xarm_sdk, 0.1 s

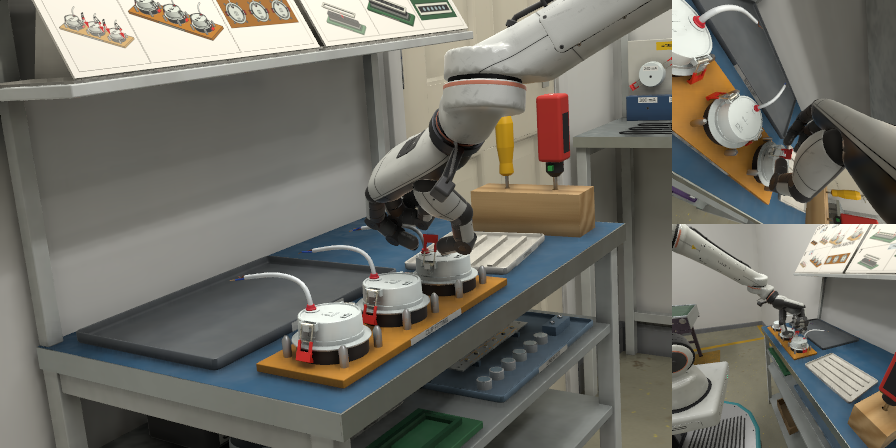R 541 93 71, 14 -49 -86, 98 18 6, 14, tips 25 41 155, 25 92 157, 9 61 105, -14 57 93, -31 55 84. Base. Camera -223 966 372, 72 -66 -22, -69 -72 -9
arm.set_servo_cartesian([540.5, 92.9, 71.1, 176.1, 30.7, 98.6])
arm.set_gripper_position(87)
arm.move_thumb(24.6, 41.3, 154.6)
arm.move_index(24.7, 91.9, 156.7)
arm.move_middle(8.8, 61.4, 105.1)
arm.move_ring(-14.4, 56.7, 93.2)
arm.move_little(-30.7, 55.4, 84.3)
base.move(0.0, 0.0, 0.0)

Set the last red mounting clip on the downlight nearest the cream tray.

arm.set_servo_cartesian([541.4, 92.3, 68.7, 176.2, 21.3, 99.1])
arm.set_gripper_position(88)
arm.move_thumb(24.7, 41.4, 154.6)
arm.move_index(24.6, 91.6, 156.5)
arm.move_middle(8.8, 61.8, 105.0)
arm.move_ring(-14.5, 56.9, 92.8)
arm.move_little(-30.1, 55.5, 83.8)
base.move(-0.1, 0.1, 0.0)
